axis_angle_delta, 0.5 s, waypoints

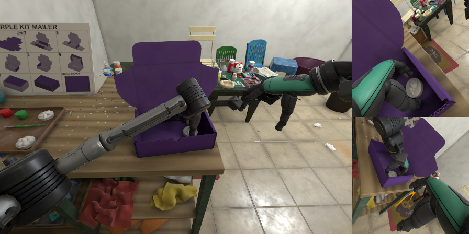R 534 -241 928, 8 12 -99, 67 73 14, 88, tips 15 -5 124, 24 98 126, 6 98 125, -10 40 66, -22 39 60. L 596 -65 820, 0 1 -100, -100 4 0, 59, tips 15 -9 125, 24 -84 126, 6 -83 125, -10 -41 63, -22 -40 57. Base. Head -2 26. Camera 199 -3 1204, 77 -3 -64, -3 -100 1

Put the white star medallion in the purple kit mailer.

right position: 0.0 0.0 -0.1; rotation: -0.12 -0.06 0.99 0.8; gripper: 8.8; thumb: 0.0 0.0 0.0; index: 0.0 0.0 0.0; middle: 0.0 0.0 0.0; ring: 0.0 0.0 -0.1; little: 0.1 0.0 -0.1
left position: 0.0 0.0 7.0; gripper: 6.0; thumb: 0.0 0.0 0.0; index: 0.0 0.0 0.0; middle: 0.0 0.0 0.0; ring: 0.0 0.0 0.3; little: 0.0 0.0 0.1
base: 0.0 0.0 0.0
